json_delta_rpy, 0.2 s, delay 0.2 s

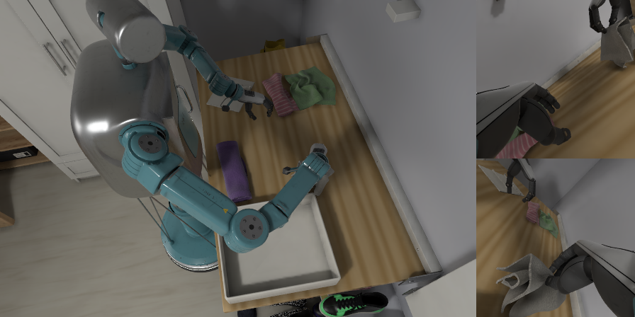R 532 -171 936, 14 5 -99, 47 88 11, 5, tips 15 37 124, 21 58 125, 4 57 124. L 403 134 892, 20 -15 -97, -97 8 -21, 44, tips 15 -17 124, 21 -76 125, 4 -77 125. Base. Camera 252 -715 1915, 2 55 -84, 98 -19 -11

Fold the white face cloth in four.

{"right": {"position": {"x": 0.8, "y": 9.0, "z": -10.3}, "rotation": {"roll": -1.3, "pitch": 0.2, "yaw": 0.6}, "grip": 0.00}}
